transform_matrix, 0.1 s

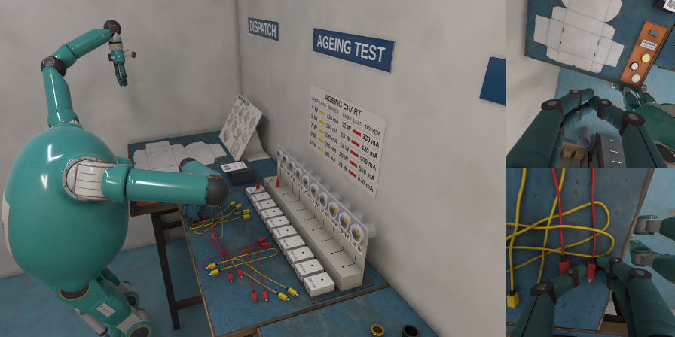R 370 -78 18, -1 5 -100, -100 2 1, 11, tips 0 -14 146, 12 16 147, -12 13 147. L 329 511 467, 0 0 -100, 0 -100 0, 0, tips 0 6 145, 12 -3 146, -12 -3 146. Base. Camera -40 -1202 824, 47 76 -45, 84 -54 -3
right matrix: -0.022 -1.000 -0.008 0.370 -0.999 0.022 0.046 -0.078 -0.045 0.009 -0.999 0.018; gripper: 0.011; thumb: 0.000 -0.014 0.146; index: 0.012 0.016 0.147; middle: -0.012 0.013 0.147
left matrix: 1.000 0.001 0.002 0.329 0.001 -1.000 0.000 0.511 0.002 0.000 -1.000 0.467; gripper: 0.000; thumb: 0.000 0.006 0.145; index: 0.012 -0.003 0.146; middle: -0.012 -0.003 0.146
base: 0.000 0.000 0.000

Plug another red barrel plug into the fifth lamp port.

right matrix: -0.021 -1.000 0.000 0.373 -0.999 0.021 0.047 -0.079 -0.047 0.001 -0.999 0.015; gripper: 0.000; thumb: 0.000 -0.004 0.142; index: 0.012 0.008 0.144; middle: -0.012 0.004 0.144
left matrix: 1.000 0.001 0.001 0.330 0.001 -1.000 0.000 0.511 0.001 0.000 -1.000 0.467; thumb: 0.000 0.004 0.144; index: 0.012 -0.002 0.146; middle: -0.012 -0.002 0.146
